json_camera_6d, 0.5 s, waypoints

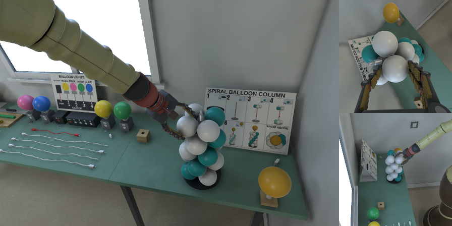R 60 45 761, 57 43 70, -58 82 -4, 78. Camera 822, -10 -79 -60
{"arm": {"position": [0.060, 0.045, 0.761], "rotation": [0.588, 0.383, -0.713, -0.576, 0.816, -0.037], "gripper": 0.078}}

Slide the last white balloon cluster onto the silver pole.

{"arm": {"position": [0.061, 0.045, 0.761], "rotation": [0.581, 0.385, -0.717, -0.581, 0.813, -0.033], "gripper": 0.089}}
